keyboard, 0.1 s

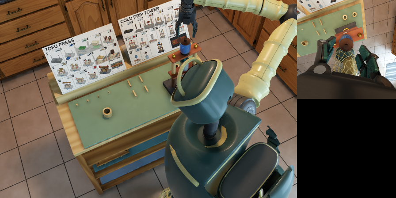R 124 1166 1172, -1 100 0, 99 1 -13, 69. Base. Camera 1627, -5 83 55, 100 6 0

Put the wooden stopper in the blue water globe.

> a3 r2 s17 z26
